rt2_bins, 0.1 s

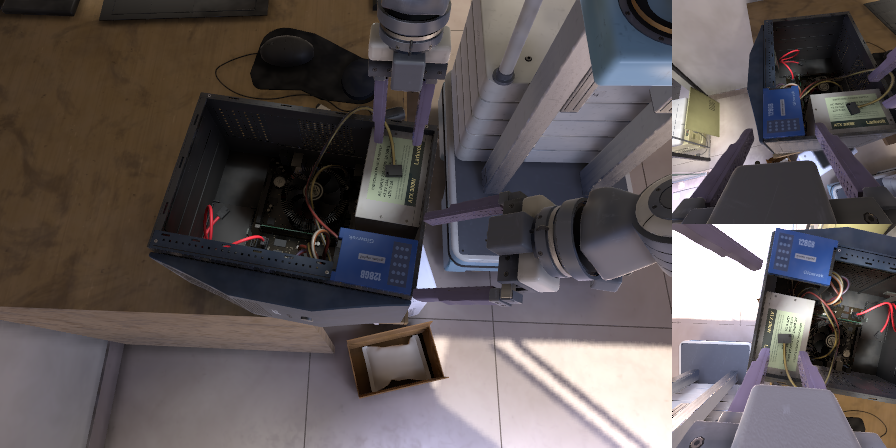R 416 -502 222, 25 -2 -97, -5 -100 0, 37. L 575 -465 226, -10 -67 -74, -99 15 0, 80. Camera 721 -540 728, -34 -6 -94, -5 100 -5

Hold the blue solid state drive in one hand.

0 130 128 122 128 132 132 147 128 124 123 121 129 128 0
